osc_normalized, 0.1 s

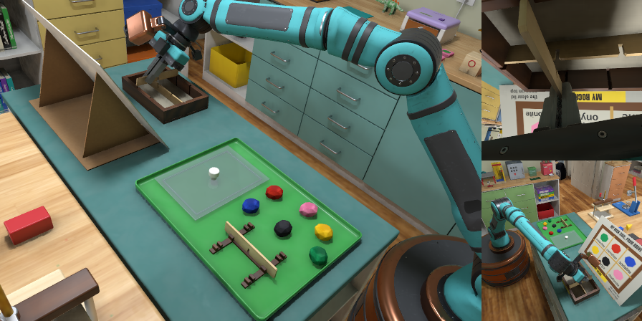R 924 -593 63, 61 18 -77, -51 83 -21, 3. Base. Camera 910 406 600, -22 -74 -63, -98 18 12

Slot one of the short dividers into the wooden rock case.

[-0.002, 0.007, -0.002, 0.000, 0.000, 0.000, 0.99, 0.000, 0.000, 0.000]
